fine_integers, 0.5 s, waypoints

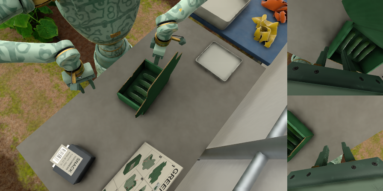R 394 -243 146, 18 -1 -98, -7 -100 0, 38. L 398 112 127, 1 -11 -99, 71 -70 8, 38. Base. Camera 768 -173 813, -32 18 -93, 48 88 1
39372,-24269,14603,31199,-1123,2811,3799,39845,11182,12684,28004,11759,-514,3790,0,0,0

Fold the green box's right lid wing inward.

39374,-24284,14596,31204,-1123,2811,3799,39850,11139,12667,28011,11756,-510,3790,-633,-6563,1416
